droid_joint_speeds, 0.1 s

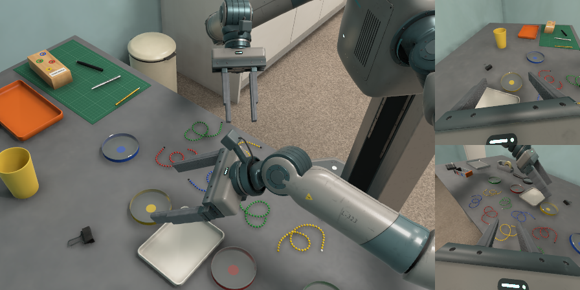R joints 50 19 -53 130 -116 74 7, 445 127 99, 7 81 -59, 99 -11 -4, 50. L joints 49 75 -52 126 56 -44 -146, 634 328 104, 74 -37 -57, -42 -91 4, 118. Torso joints 611. Camera 653 842 780, -14 -67 -73, -98 17 4

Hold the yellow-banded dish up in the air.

[-0.06, -0.05, -0.12, 0.06, -0.20, 0.00, -0.02, 0.61, 0.06, -0.13, -0.10, -0.17, 0.19, 0.05, -0.37, 0.08, 0.000]
